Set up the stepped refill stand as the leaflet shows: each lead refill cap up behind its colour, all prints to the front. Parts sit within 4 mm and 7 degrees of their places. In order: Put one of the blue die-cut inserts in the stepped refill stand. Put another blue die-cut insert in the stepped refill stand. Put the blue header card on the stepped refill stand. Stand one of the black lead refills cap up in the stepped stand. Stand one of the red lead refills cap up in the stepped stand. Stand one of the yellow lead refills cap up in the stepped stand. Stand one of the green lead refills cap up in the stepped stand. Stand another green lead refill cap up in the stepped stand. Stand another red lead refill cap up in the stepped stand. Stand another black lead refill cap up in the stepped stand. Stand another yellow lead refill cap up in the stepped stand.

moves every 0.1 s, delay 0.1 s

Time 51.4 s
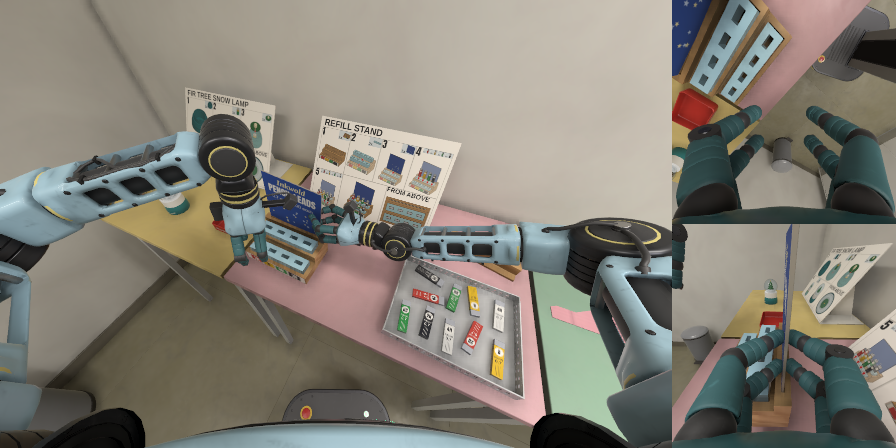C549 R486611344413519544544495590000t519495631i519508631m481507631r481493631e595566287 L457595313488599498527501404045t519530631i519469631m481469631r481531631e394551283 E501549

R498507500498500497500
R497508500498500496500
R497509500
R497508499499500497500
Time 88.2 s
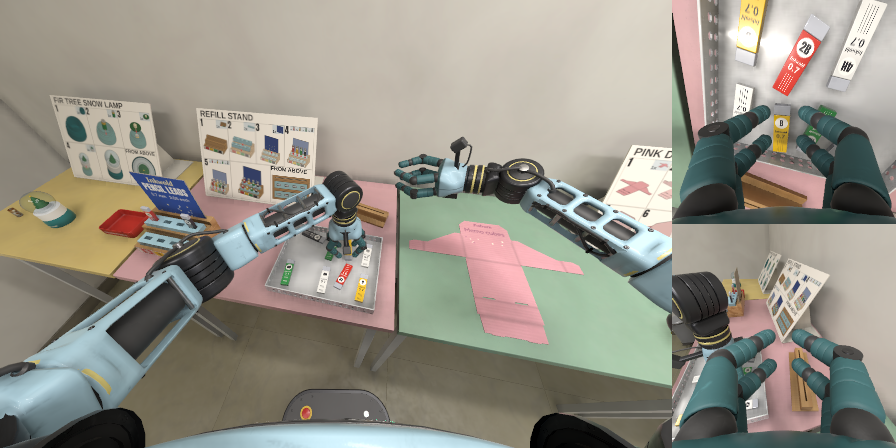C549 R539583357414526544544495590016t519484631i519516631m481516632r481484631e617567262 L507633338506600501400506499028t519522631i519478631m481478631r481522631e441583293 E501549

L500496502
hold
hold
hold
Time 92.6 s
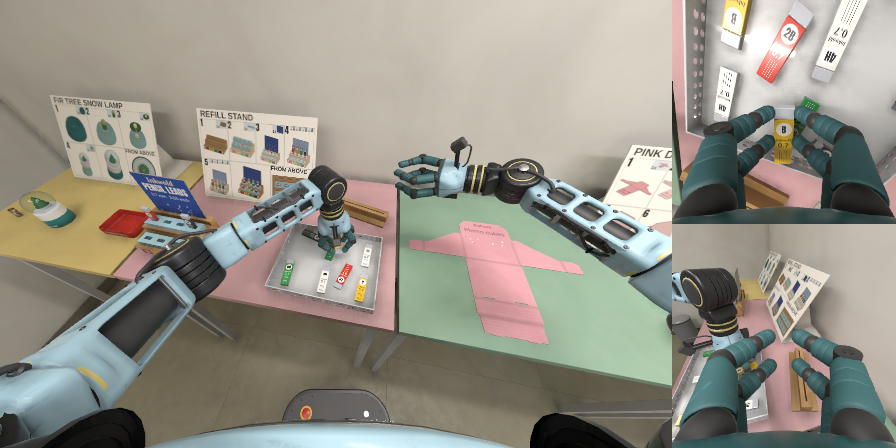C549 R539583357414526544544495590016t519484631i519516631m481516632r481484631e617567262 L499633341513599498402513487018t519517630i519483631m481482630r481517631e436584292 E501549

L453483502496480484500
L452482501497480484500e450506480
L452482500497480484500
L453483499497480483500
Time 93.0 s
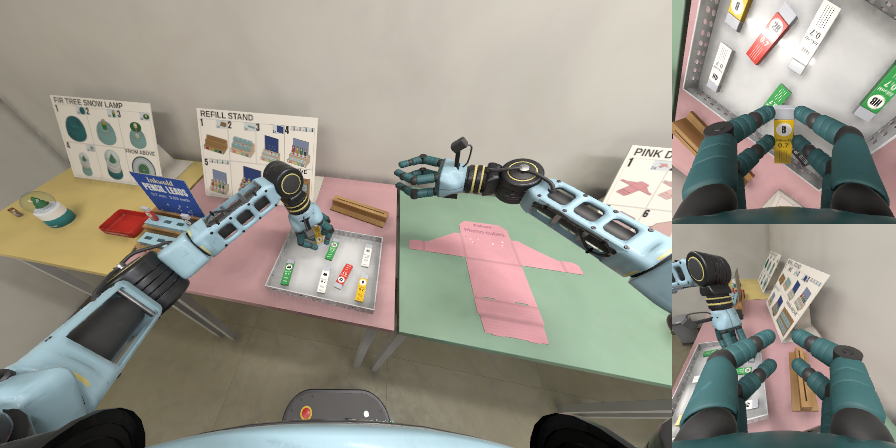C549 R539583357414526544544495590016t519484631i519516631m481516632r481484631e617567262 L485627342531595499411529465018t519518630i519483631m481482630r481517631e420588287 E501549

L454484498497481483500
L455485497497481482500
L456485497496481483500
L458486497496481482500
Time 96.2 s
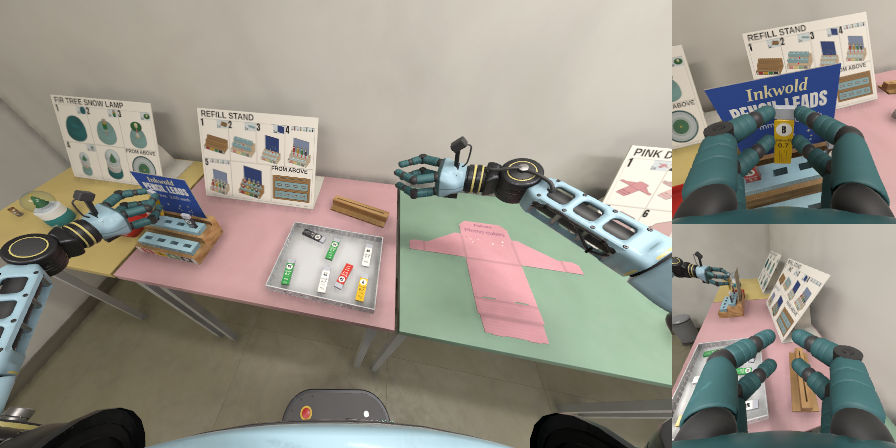C549 R539583357414526544544495590016t519484631i519516631m481516632r481484631e617567263 L376603355533520592593513465018t519518630i519483631m481483630r481517631e386594232 E501549

L488522505499489490500
L494513503
hold
hold
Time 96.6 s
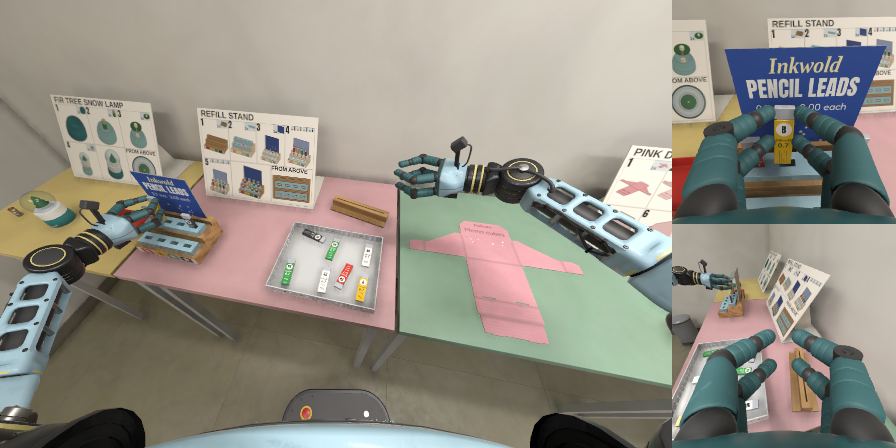C549 R539583357414526544544495590016t519484631i519516631m481516632r481484631e617567263 L371609356524518596597502475018t519518630i519483631m481483630r481517631e389598234 E501549

L501500499500499500500
hold
hold
hold
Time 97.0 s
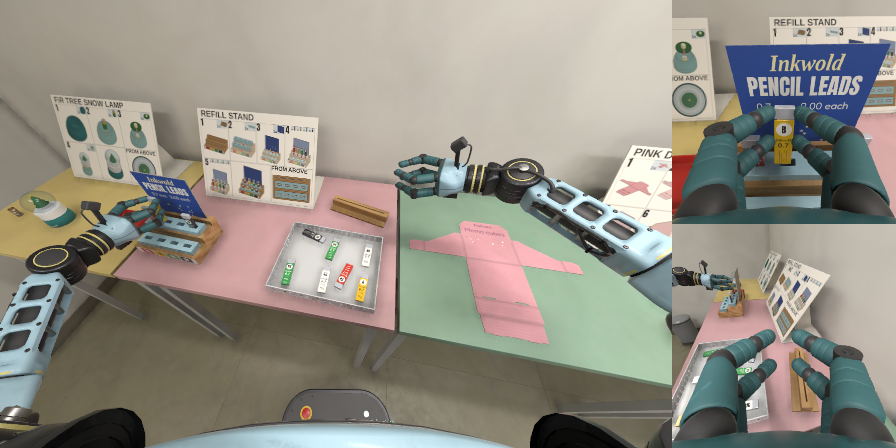C549 R539583357414526544544495590016t519484631i519516631m481516632r481484631e617567263 L371610357523518596597502476018t519518630i519483631m481483630r481517631e390598234 E501549

L501500499
L503501499
L504501498
L504501498499500499500
L504502499
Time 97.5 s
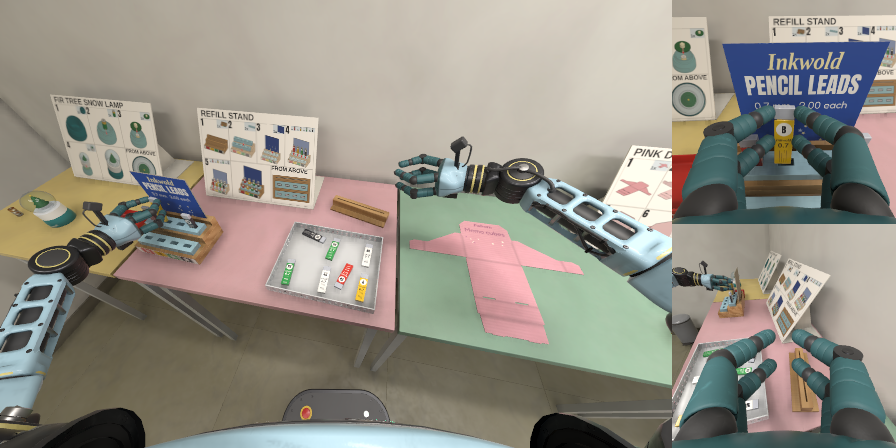C549 R539583357414526544544495590016t519484631i519516631m481516632r481484631e617567263 L372610356523518596597502476018t519518630i519483631m481483630r481517631e390598233 E501549

L503503500
L503504501
L502505501501500500500
L501506499504500499500
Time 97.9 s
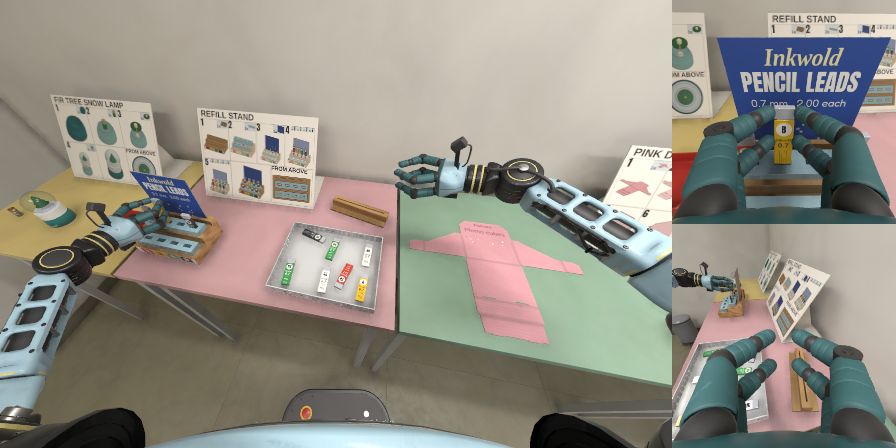C549 R539583357414526544544495590016t519484631i519516631m481516632r481484631e617567263 L373611357523518596597501476018t519518630i519483631m481483630r481517631e390598233 E501549

L499508496507500497500
L498509494510500495500
L497511493511499494500
L497513493510499495500
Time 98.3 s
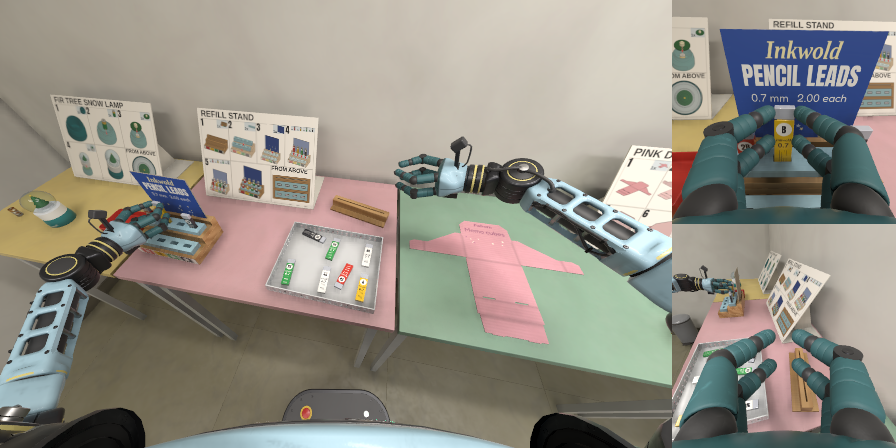C549 R539583357414526544544495590016t519484631i519516631m481516632r481484631e617567263 L373614356524510597597499476018t519518630i519483631m481483630r481517631e394602235 E501549

L498513495508500496500
L499512496505500498500
L500509498
hold
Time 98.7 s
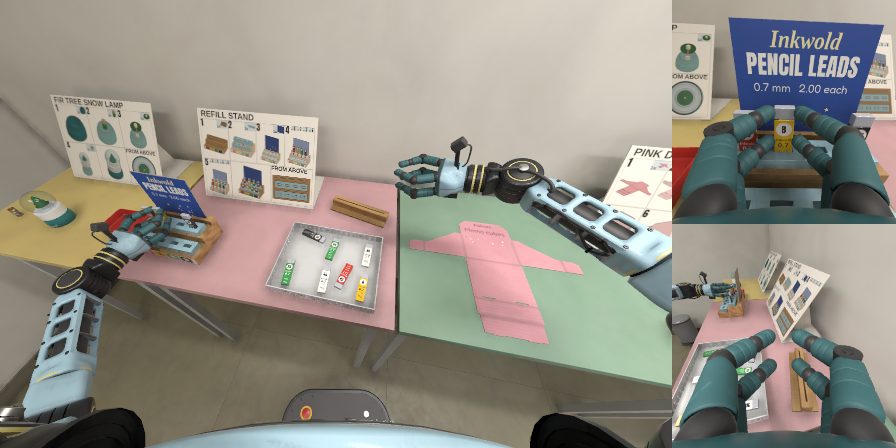C549 R539583357414526544544495590016t519484631i519516631m481516632r481484631e617567263 L372618355524501597597497476018t519518630i519483631m481482630r481517631e400607237 E501549

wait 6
L501499499
hold
hold
hold
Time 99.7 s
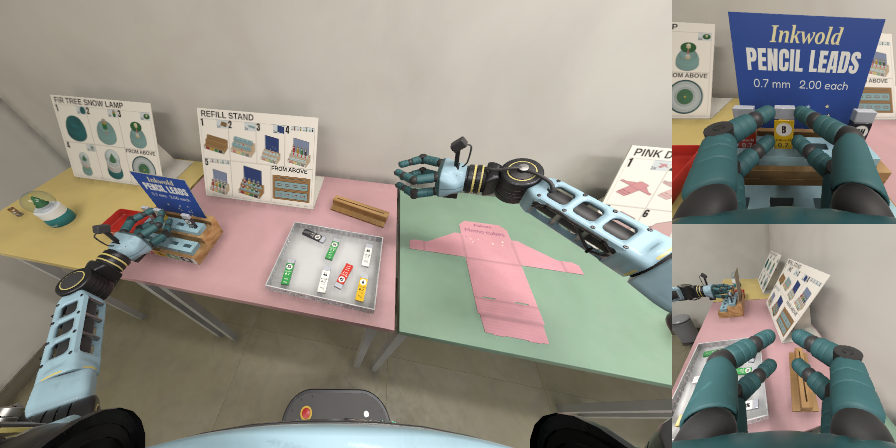C549 R539583357414526544544495590016t519484631i519516631m481516632r481484631e617567263 L372619355523501597597497477018t519518630i519483631m481482630r481517631e401608238 E501549

L501499498t500498500i500503499m500503499r500496499
L500499497t500499500i500499500m500499500r500499500
L500499495t500502500i500498500m500498500r500502500
L500498491t500503500i500497500m500497500r500503500
L504494485499503500500e493496484
L511488479497506500500i500498500m500499500r500503500e488492476
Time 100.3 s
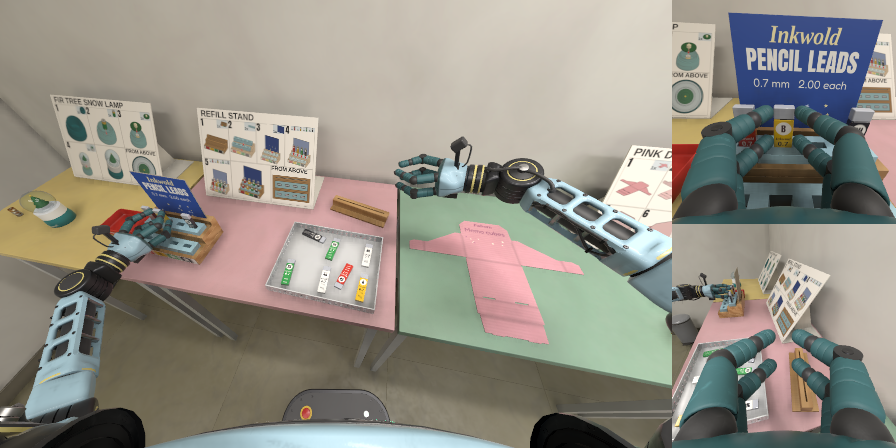C549 R539583357414526544544495590016t519484631i519516631m481516632r481484631e617567263 L372619354523501597597497477022t519519631i519481631m481480631r481518631e401608237 E501549

L524482474493511500500t500501500i500498500m500499500r500503500e482486468
L538479473490515500500t500501500
L551483474486518499500
L560491476484519498500i500499500
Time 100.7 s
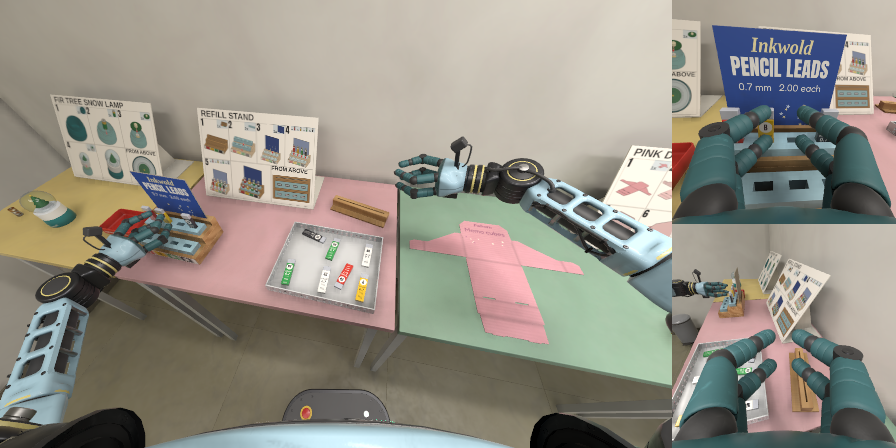C549 R539583357414526544544495590016t519484631i519516631m481516632r481484631e617567263 L378615347532507595595496469026t519521631i519479631m481479631r481521631e397605227 E501549

L564503478481518496500
L565514481480516494500m500499500e481476488
L563523485478513493500
L561529489477511492500
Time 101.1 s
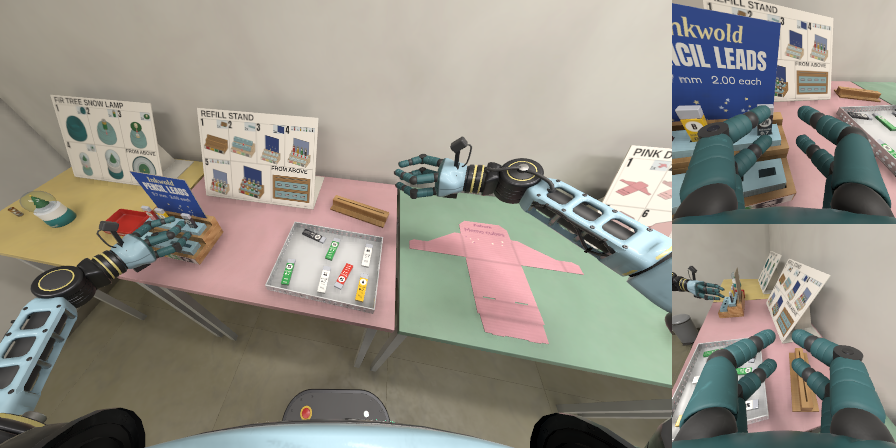C549 R539583358414526544544495590016t519484631i519516631m481516632r481484631e617567263 L397614340549523584587485453027t519522631i519478631m481479631r481522631e390597220 E501549

L560530493476510492500
L559527497476510494500
L558518499476510497500
L555507499477511500500
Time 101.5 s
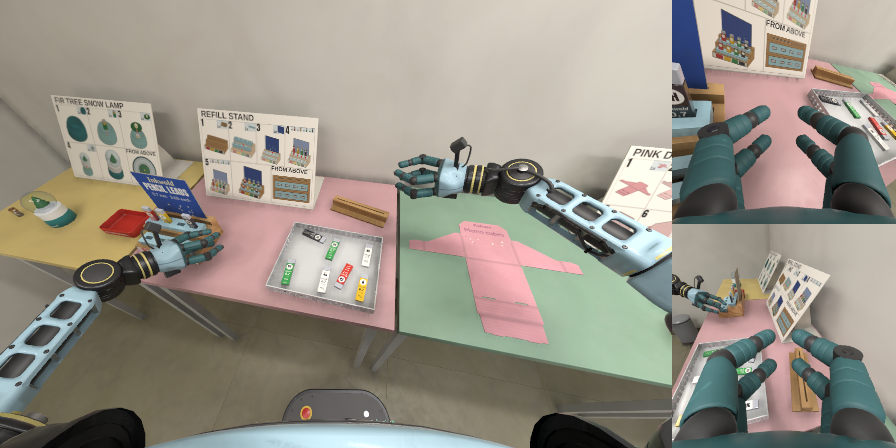C549 R539583358414526544544495590016t519484631i519516631m481516632r481484631e617567263 L417624338561537570579465450027t519522631i519478631m481478631r481522631e385591223 E501549

L550497496477511503500
L544489491477511506500
L538485486477509509500
L532484482477507512500
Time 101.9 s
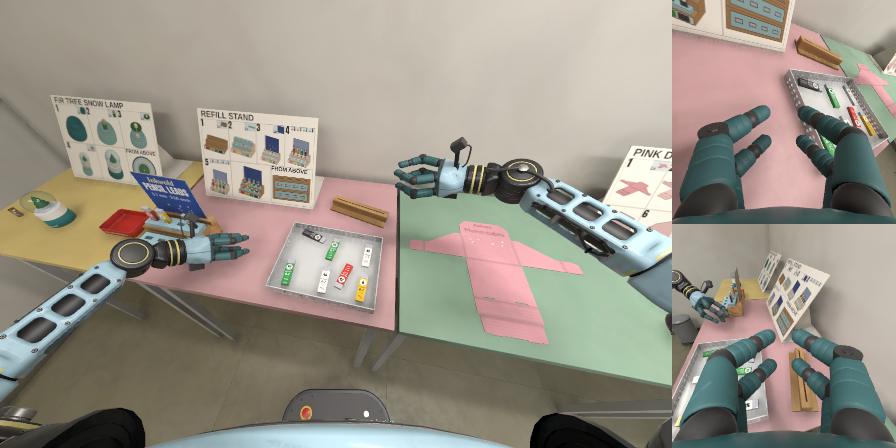C549 R539583357414526544544495590016t519484631i519516631m481516632r481484631e617567263 L434625336567553551574454451027t519522631i519478631m481478631r481522631e379583235 E501549

L526486480478504514500
L521489479478501515500
L518494480479498516500
L516499482480496516500
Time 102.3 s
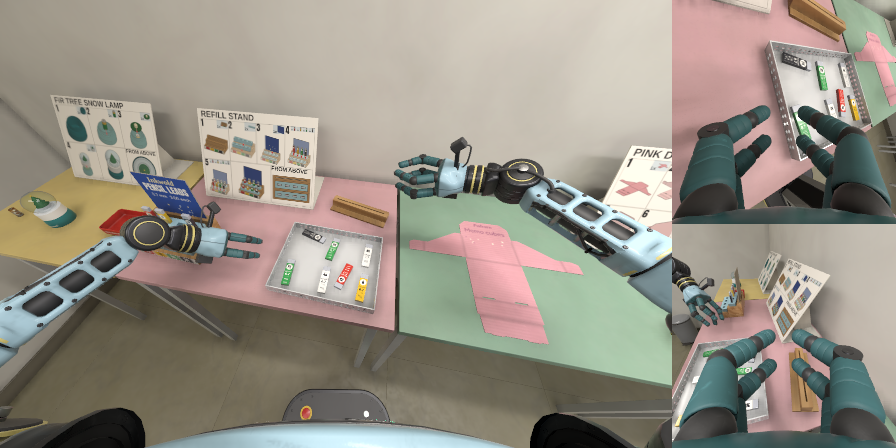C549 R539583357414526544544495590016t519484631i519516631m481516632r481484631e617567263 L444622330562572531577452458027t519522631i519478631m481478631r481522631e377577243 E501549

L518504486480494516500
L520508489481493516500
L525512494482493517500
L529515498483493519500
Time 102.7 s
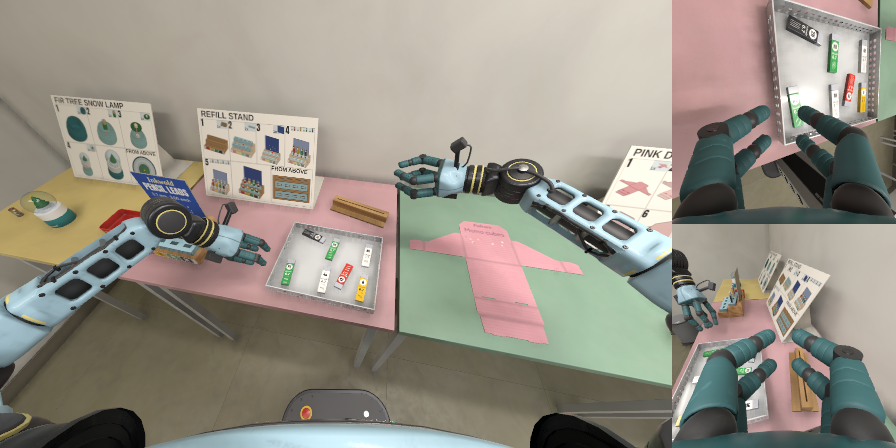C549 R539583357414526544544495590016t519484631i519516631m481516632r481484631e617567263 L449623325547587516587458473027t519522631i519478631m481478631r481522631e382581252 E501549

L533517502486494521500
L534516506489495522500
L531514508493497523500
L526510510496498523500
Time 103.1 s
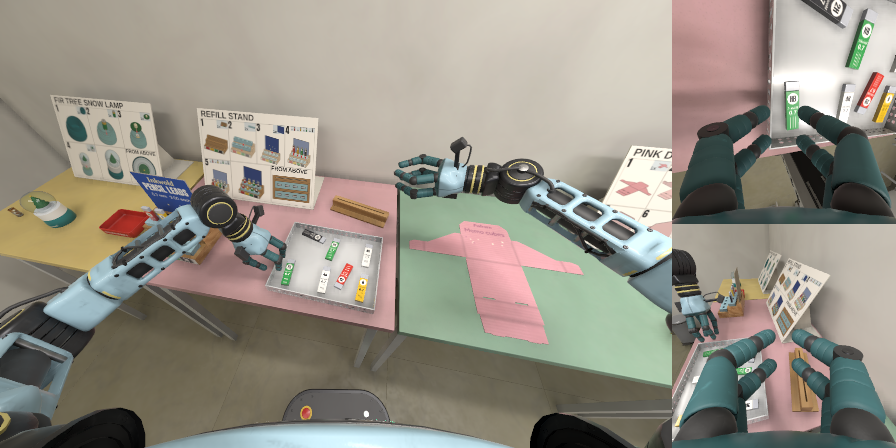C549 R539583357414526544544495590016t519484631i519516631m481516632r481484631e617567263 L458629325526596503596474485027t519522631i519478631m481478631r481522631e394588267 E501549

L518506509499499520500
L511503506501500515500
L505501503501500509500
hold
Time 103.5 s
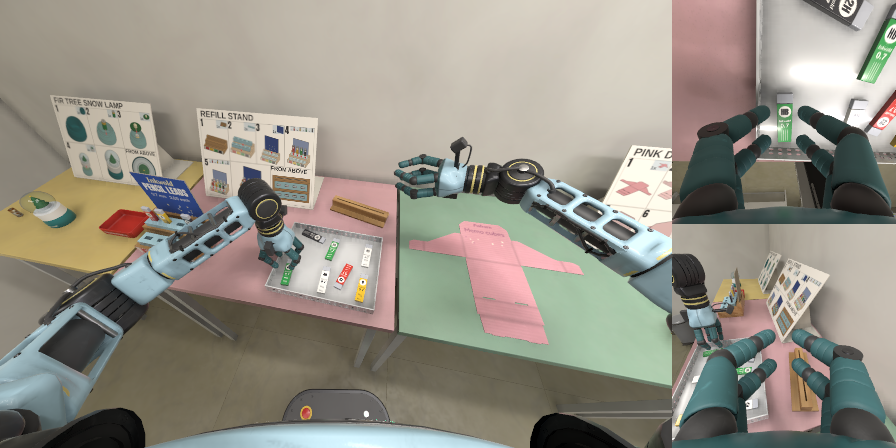C549 R539583357414526544544495590016t519484631i519516631m481516632r481484631e617567262 L465632328504600499599496488027t519522631i519478631m481478631r481522631e406590278 E501549

L500500500
hold
hold
hold
hold
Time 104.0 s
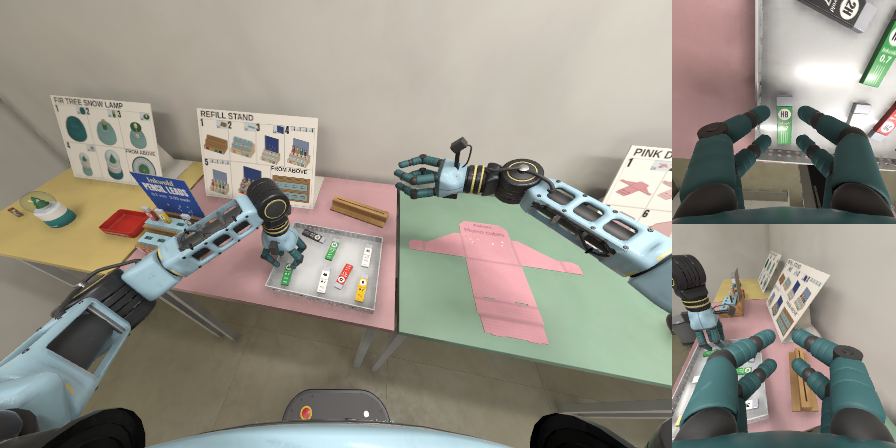C549 R539583357414526544544495590016t519484631i519516631m481516632r481484631e617567263 L465632329500600500599500487027t519522631i519478631m481478631r481522631e408590279 E501549

hold
L499500499
hold
L499501499
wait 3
L505502494500500498500
L510504489500499496500
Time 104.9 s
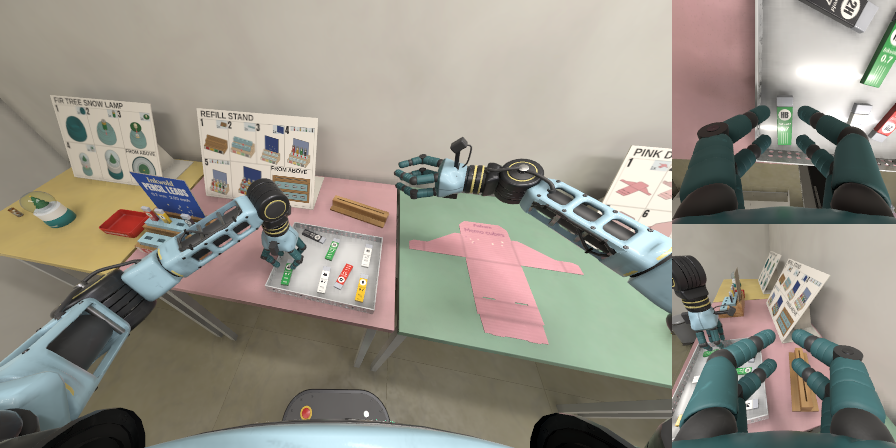C549 R539583357414526544544495590016t519484631i519516631m481516632r481484631e617567263 L465632329500600500599500487027t519522631i519478631m481478631r481522631e408590279 E501549

L513509485500499494500
L513512485500499494500
L509514489
L505514494
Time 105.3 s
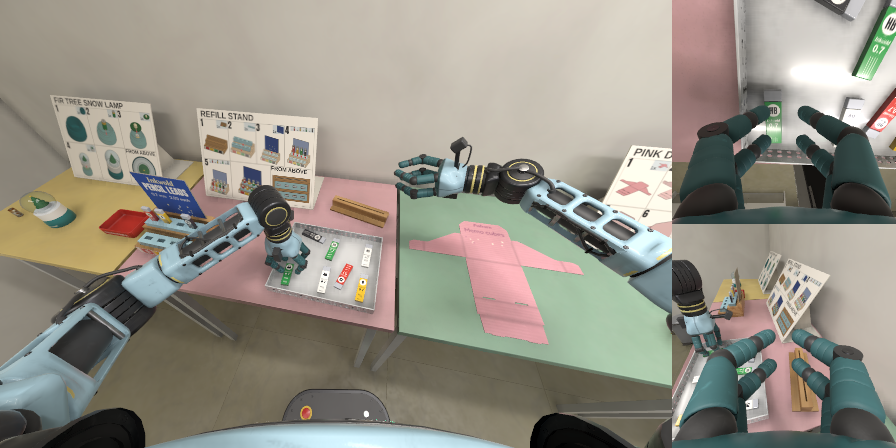C549 R539583357414526544544495590016t519484631i519516631m481516632r481484631e617567263 L469635325505600500599495488027t519522631i519478631m481478631r481522631e407592277 E501549

L502512497
L500509498
L500505499
L501503499
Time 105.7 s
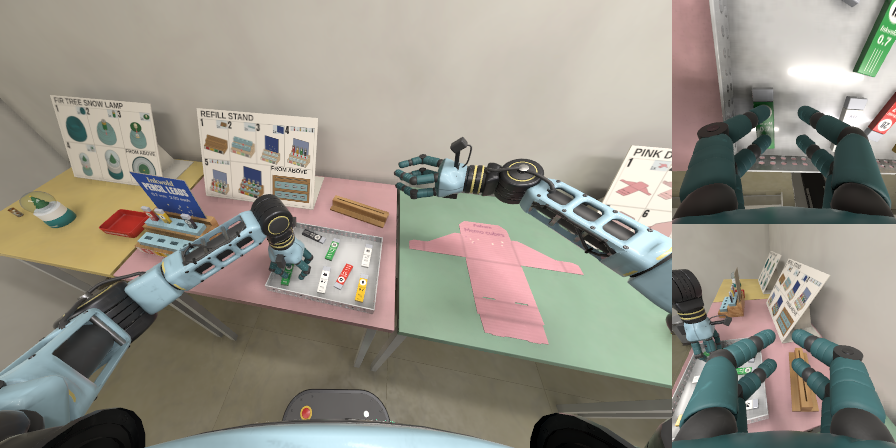C549 R539583357414526544544495590016t519484631i519516631m481516632r481484631e617567263 L470638324507600500599493489027t519522631i519478631m481478631r481522631e408594276 E501549

L505503498m500500501
L509502498
L512502497i500500501
L514503497
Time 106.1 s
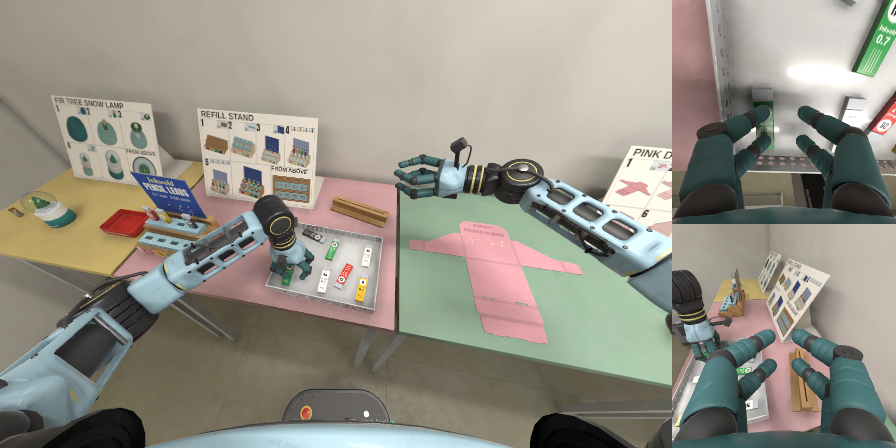C549 R539583357414526544544495590016t519484631i519516631m481516632r481484631e617567263 L471639324506600500599494489028t519522631i519478631m481477631r481522631e409594277 E501549

L512503497
L509503498m500501501
L506501498
L502499500m500502501
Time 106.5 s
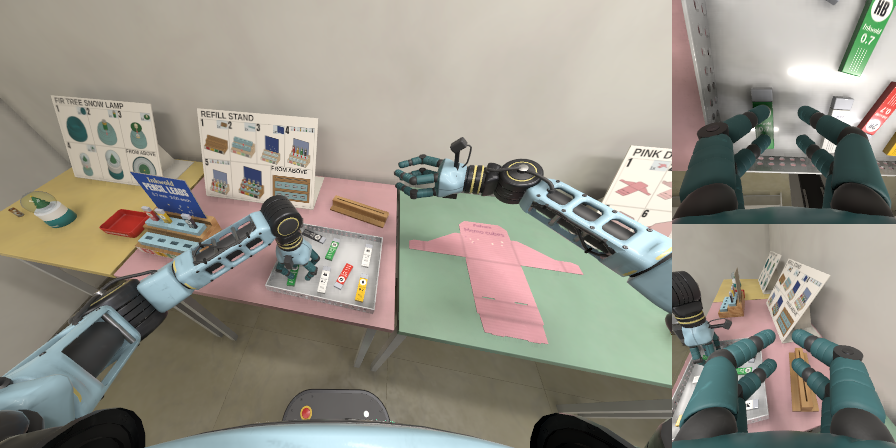C549 R539583358414526544544495590016t519484631i519516631m481516632r481484631e617567263 L475638324506600500599494489028t519522631i519477631m481477631r481522631e411594278 E501549

L497499503500500501500i500501500
L491499507500500502500m500502500
L486499510501500504500
L483500512501500505500
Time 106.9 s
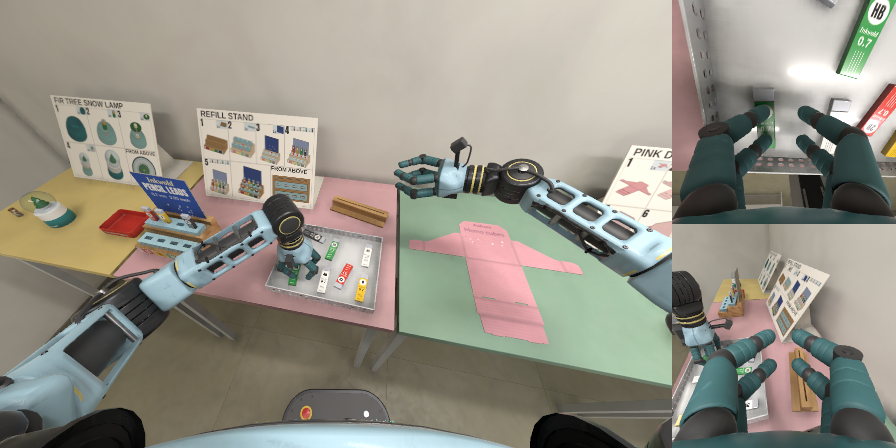C549 R539583357414526544544495590016t519484631i519516631m481516632r481484631e617567263 L475638324505600500599495488028t519522631i519478631m481479632r481522631e412594278 E501549

L486503509m500499499
L490507506e499496503
L495508503
L498507501500500501500
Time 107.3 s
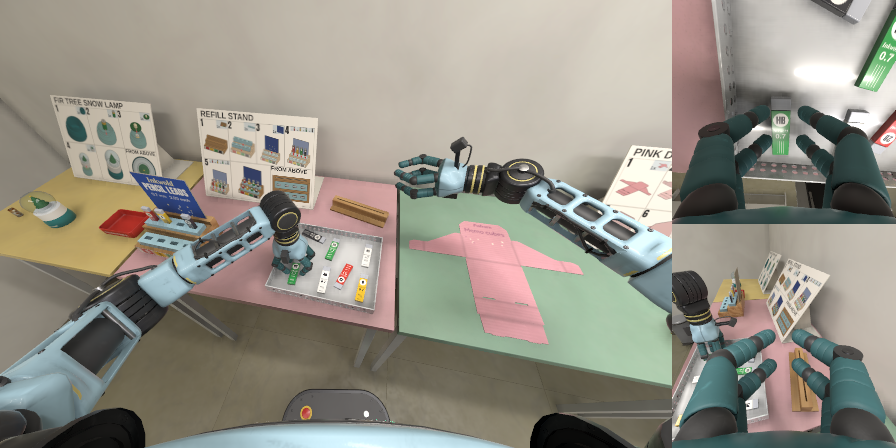C549 R539583357414526544544495590016t519484631i519516631m481516632r481484631e617567263 L470639327501600500599499488028t519522631i519478631m481479631r481522631e411593279 E501549

hold
L499502499
hold
Lt500496500i500506500m500504500r500495500
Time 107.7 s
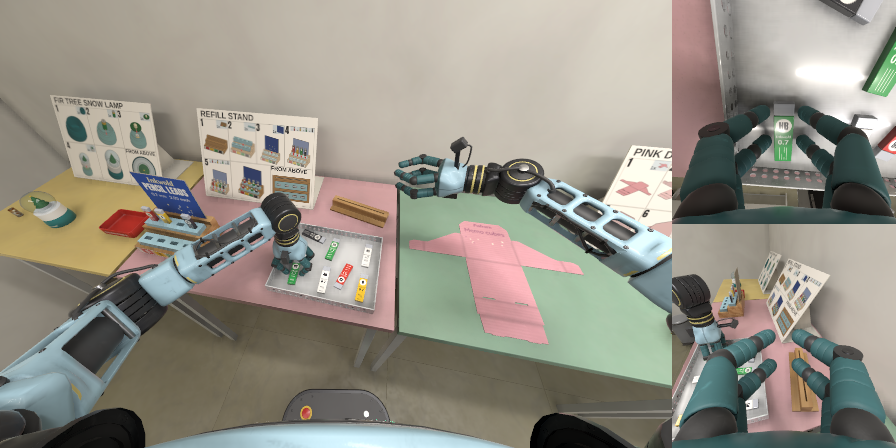C549 R539583357414526544544495590016t519484631i519516631m481516632r481484631e617567263 L470641328500600500599500488027t519522631i519478631m481478631r481522631e411593279 E501549

hold
Lt500496500r500495500
Lt500496500i500505500m500504500r500495500
Lt500501500i500501499m500504500
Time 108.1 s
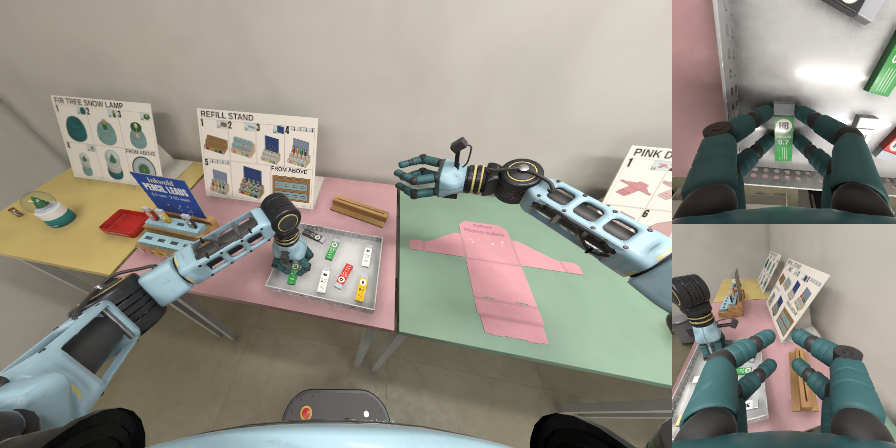C549 R539583357414526544544495590016t519484631i519516631m481516632r481484631e617567263 L470641328500600500599500488020t519518631i519482632m481481631r481518631e411593279 E501549

Lt500498499i500505498m500503499r500497499
Lt500495498i500510496m500508497r500492497
hold
Li500508498
hold
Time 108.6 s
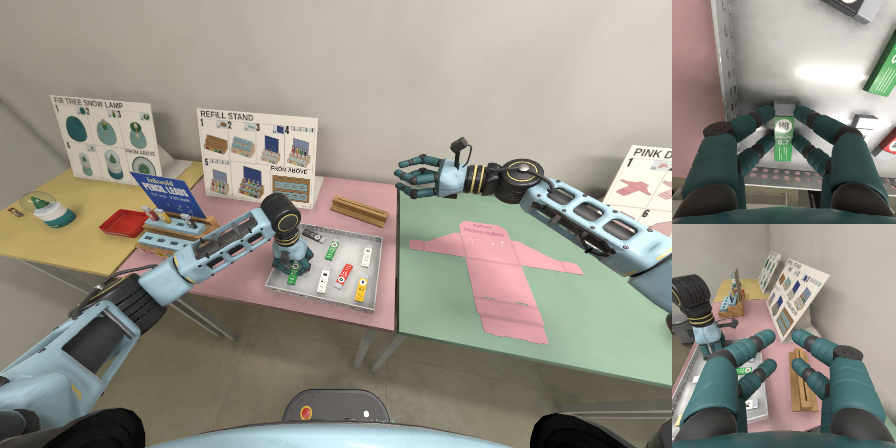C549 R539583357414526544544495590016t519484631i519516631m481516632r481484631e617567263 L470641328500600500599500488018t519517631i519483631m481483631r481517631e411593279 E501549

hold
L499497499
L498492499501500500500
L492483498502500499500
L484474496505500497500
L472466491508501496500
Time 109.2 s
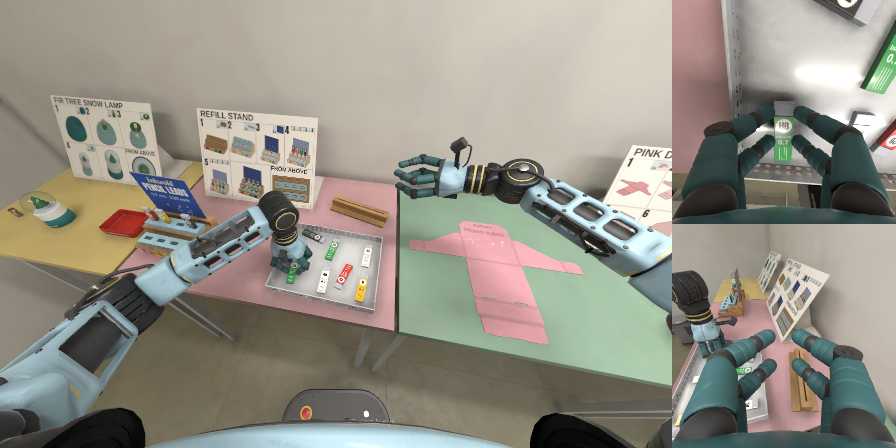C549 R539583357414526544544495590016t519484631i519516631m481516632r481484631e617567262 L469638328500600501599500488018t519517631i519483631m481483631r481516631e410592279 E501549

L460462487512501495500
L453459483515503495500
L449459481518504496500
L451462481520505498500
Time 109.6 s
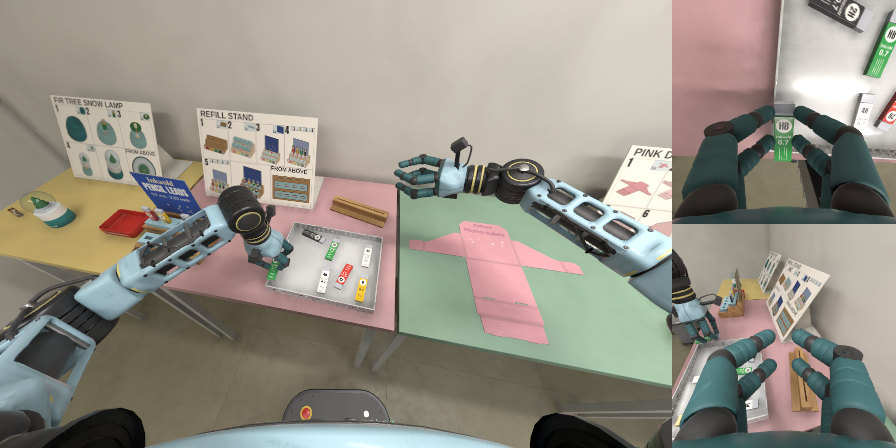C549 R539583357414526544544495590016t519484631i519516631m481516632r481484631e617567262 L457626325506599515599496487018t519517631i519483631m481483631r481516631e397588271 E501549

L454466484522505499500
L458473490522506499500
L461479497522506498500
L462487505520506497500
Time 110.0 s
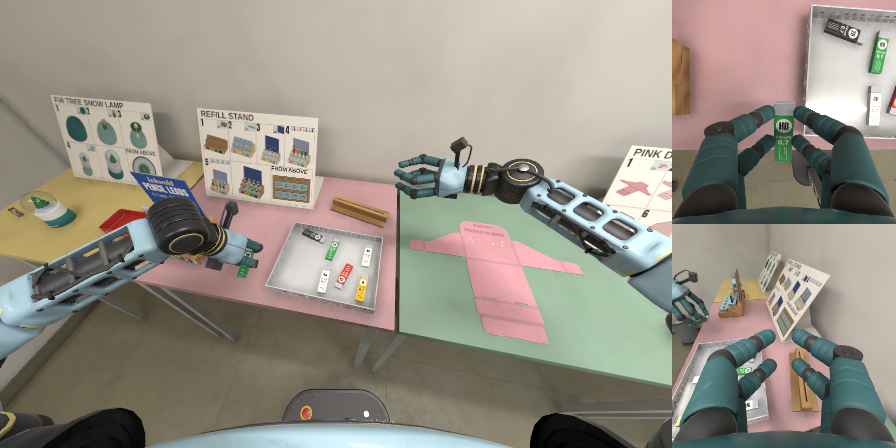C549 R539583357414526544544495590016t519484631i519516631m481516632r481484631e617567263 L443616321510592538598498481018t519517630i519483631m481483631r481516631e380576254 E501549

L462493510519506496500
L461498514517506495500
L458501516516506495500
L455504516515505495500e500452478
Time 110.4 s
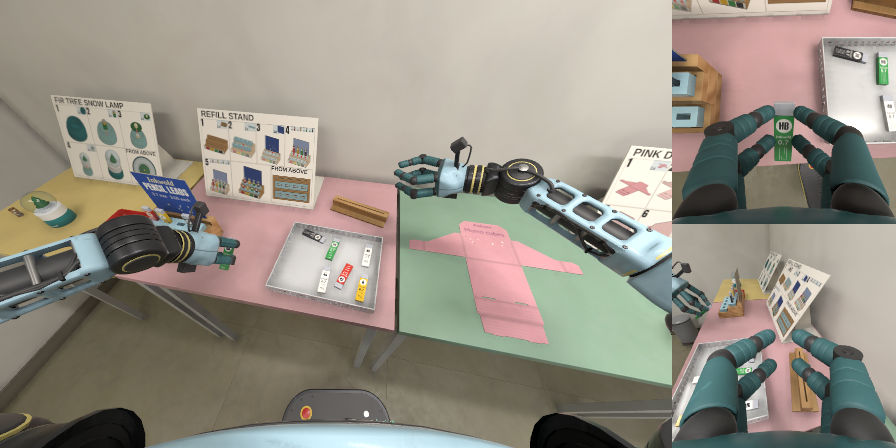C549 R539583358414526544544495590016t519484631i519516631m481516632r481484631e617567263 L431614325516582555597498474018t519517630i519483631m481483631r481516631e372555240 E501549

L451505515515505494500e503462482
L448505513515504494500
L447505513516504494500
L448503515517503495500
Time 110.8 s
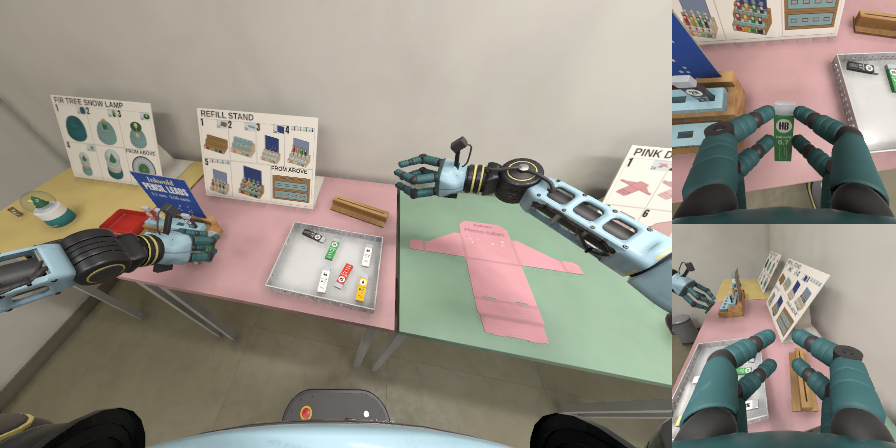C549 R539583358414526544544495590016t519484631i519516631m481516632r481484631e617567263 L416615330525571566595496468018t519517631i519483631m481483631r481516631e372540234 E501549

L449501519519501495500
L451498524521499495500
L453495527522497495500
L456494529523495495500
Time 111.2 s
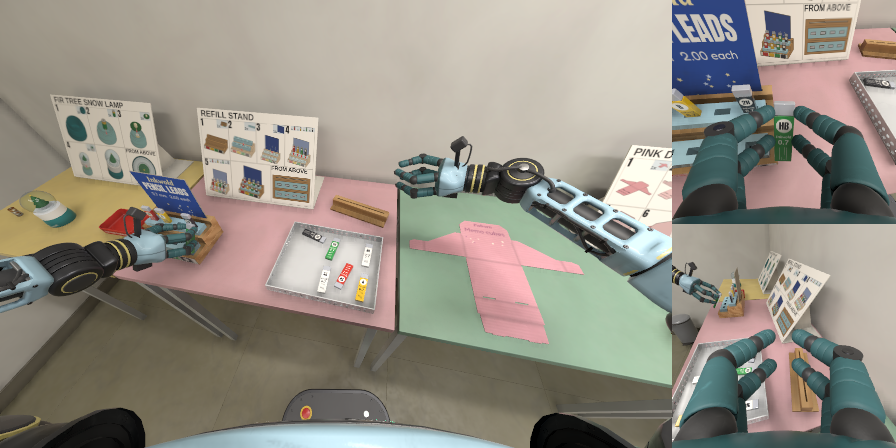C549 R539583358414526544544495590016t519484631i519516631m481516632r481484631e617567263 L400615337529555578594498466018t519517630i519483631m481483631r481516631e373537234 E501549

L459492531523493496500
L465492531523492496500
L472492530522493497500
L480494525518494497500
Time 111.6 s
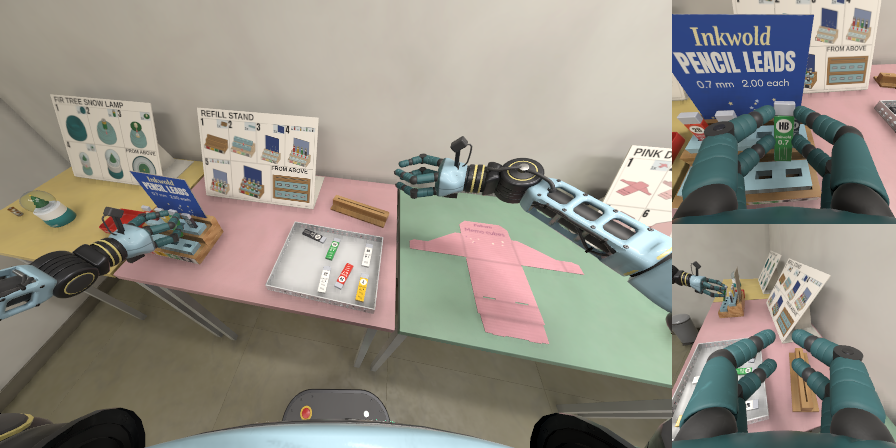C549 R539583358414526544544495590016t519484631i519516631m481516632r481484631e617567263 L388612347526532591596500472018t519517630i519483631m481483631r481516631e372547235 E501549

L487496519513495498500
L494497512508497499500
L498498506
hold
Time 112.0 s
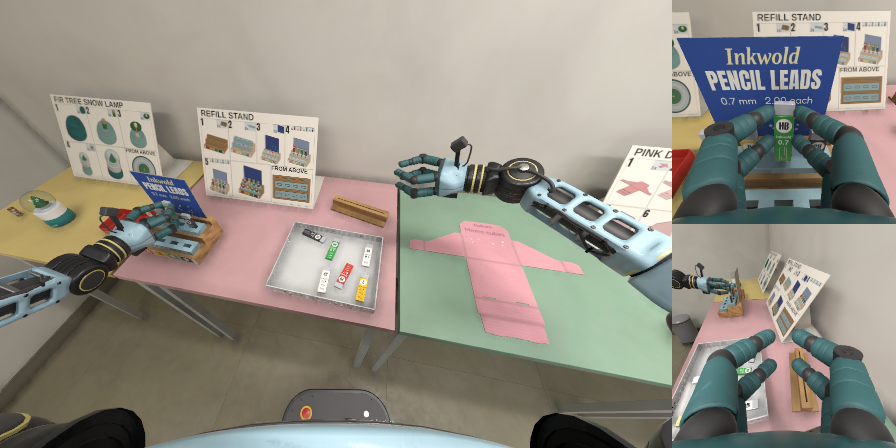C549 R539583357414526544544495590016t519484631i519516631m481516632r481484631e617567263 L383611353523519596597502476018t519517630i519483631m481483631r481516631e372555238 E501549

hold
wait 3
L502499499
L502498499
L502498499
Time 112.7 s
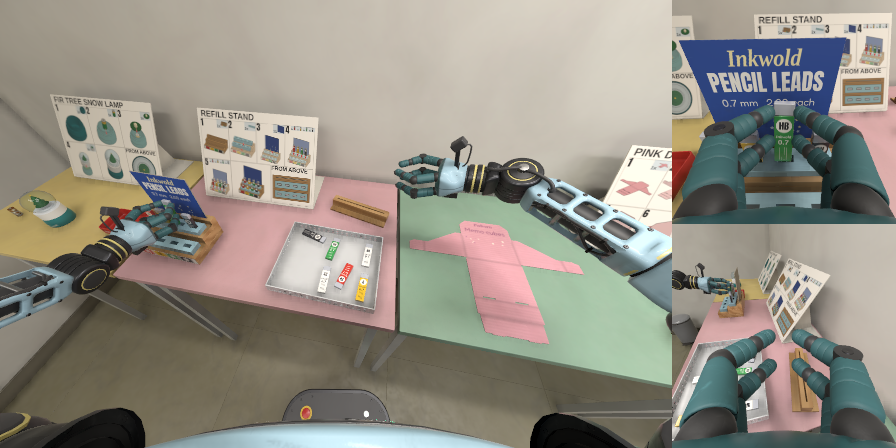C549 R539583357414526544544495590016t519484631i519516631m481516632r481484631e617567263 L383611353522518596597502477018t519517630i519483631m481483631r481516631e372556238 E501549

hold
hold
L502501500
L503503500501499500500
L503504501
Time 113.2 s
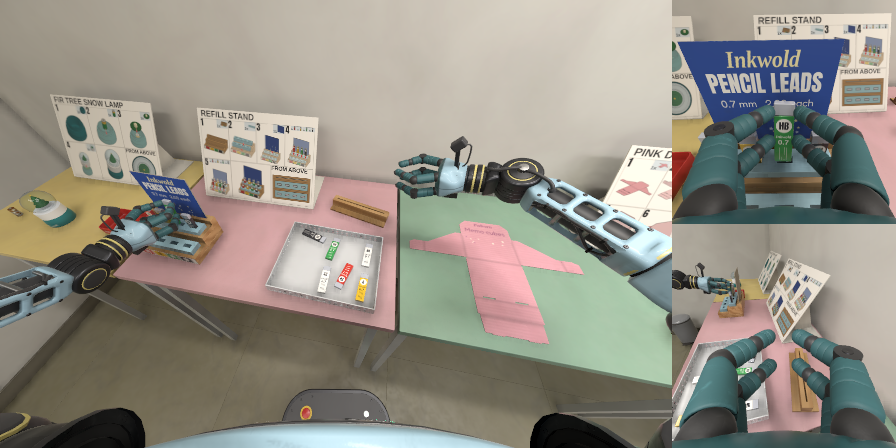C549 R539583357414526544544495590016t519484631i519516631m481516632r481484631e617567263 L383611353522518596597502477018t519517630i519483631m481483631r481516631e372556238 E501549

L502504501
L502504501
L502505501501500500500
L501506499504500499500
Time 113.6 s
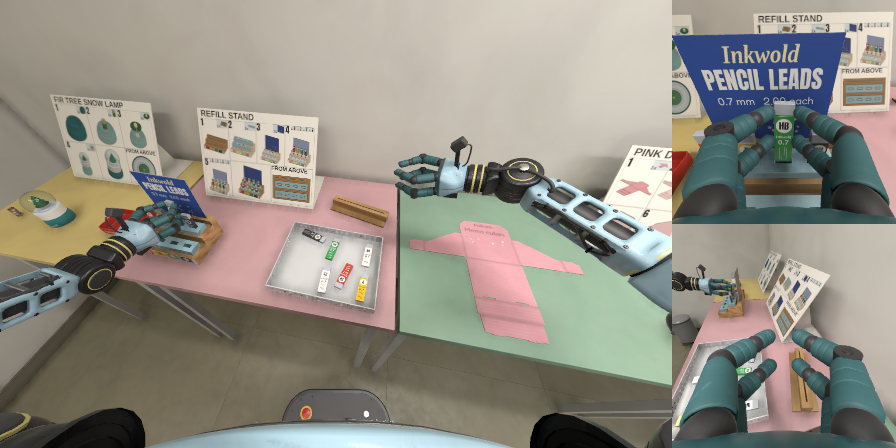C549 R539583357414526544544495590016t519484631i519516631m481516632r481484631e617567263 L384612354522517596597502478018t519517630i519483631m481483631r481516631e372557239 E501549

L499507496507500497500
L498510494510500495500
L498512493511500494500
L498514494510500495500
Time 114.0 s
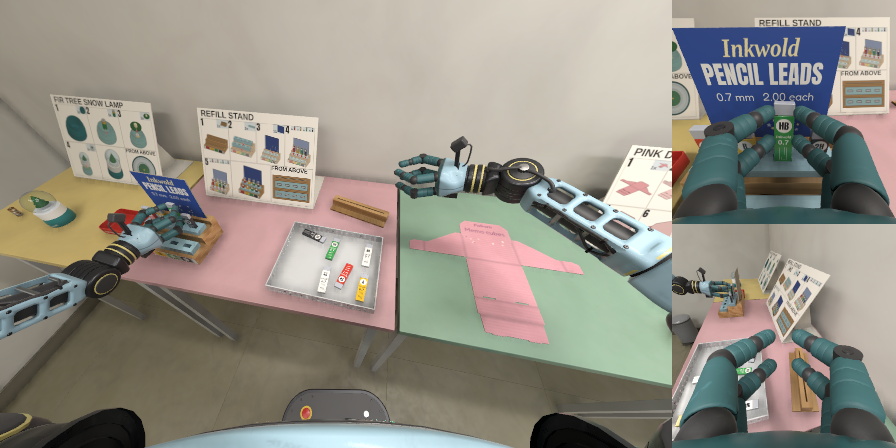C549 R539583357414526544544495590016t519484631i519516631m481516632r481484631e617567263 L384614354522511597597501478018t519517630i519483631m481483631r481516631e373561240 E501549

L499513495508499496500
L499510496
L500506497
hold
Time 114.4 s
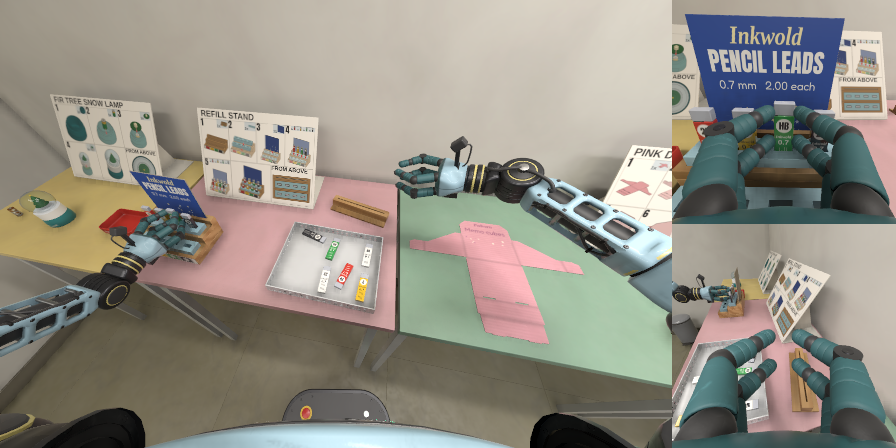C549 R539583357414526544544495590016t519484631i519516631m481516632r481484631e617567263 L383619352522501598598498478018t519517630i519483631m481483631r481516631e374567241 E501549

hold
L500500499
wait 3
Lt500498500i500504499m500504499r500496499
Lt500501500i500501500m500499500r500499500
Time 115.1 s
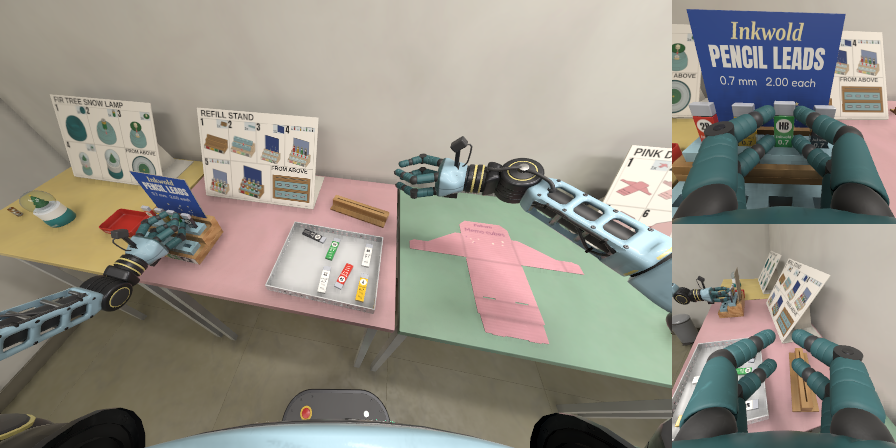C549 R539583357414526544544495590016t519484631i519516631m481516632r481484631e617567263 L383619352522500598598498478018t519517630i519483631m481483631r481516631e374568242 E501549

L500499498t500502500i500498500m500498500r500502500
Lt500503500i500496500m500497500r500504500
hold
Li500497500r500503500
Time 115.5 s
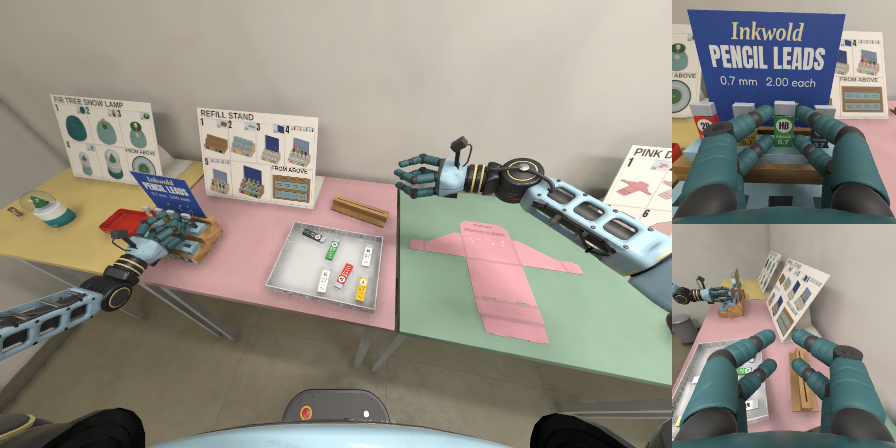C549 R539583357414526544544495590016t519484631i519516631m481516632r481484631e617567263 L383619352522500598598498478022t519519631i519481631m481480631r481518631e374567242 E501549

L501499499t500501500m500499500r500502500
Lt500501500m500499500
L501499498t500501500
L500499495
L501497491498501500500
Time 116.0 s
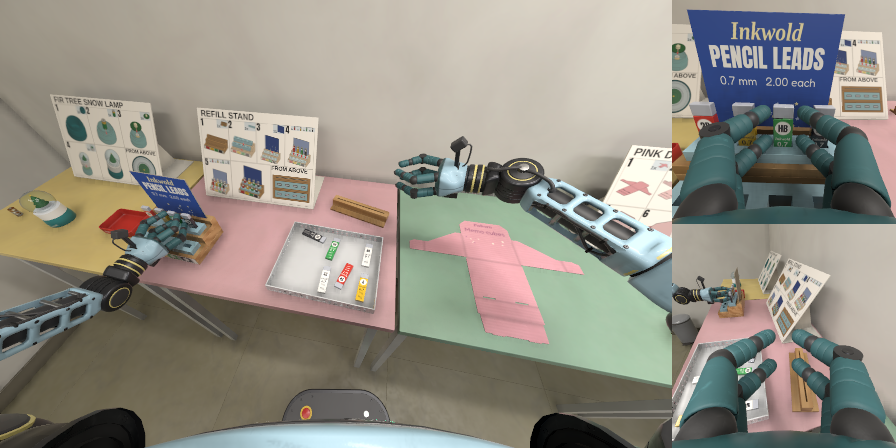C549 R539583357414526544544495590016t519484631i519516631m481516632r481484631e617567263 L383619352522500598598498478027t519521631i519478631m481479631r481522631e374567242 E501549

L505494488496503500500
L514489487491505501500
L524484489486507501500
L535482490481508503500
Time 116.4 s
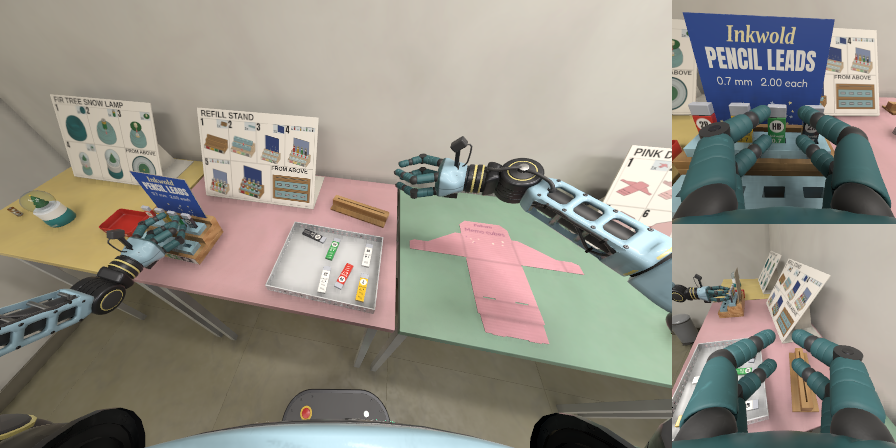C549 R539583357414526544544495590016t519484631i519516631m481516632r481484631e617567263 L385618349524506597597497476027t519522631i519478631m481478631r481522631e373563240 E501549

L543482489479510504500
L548485487477510506500
L550488485477511508500
L552493483477510509500
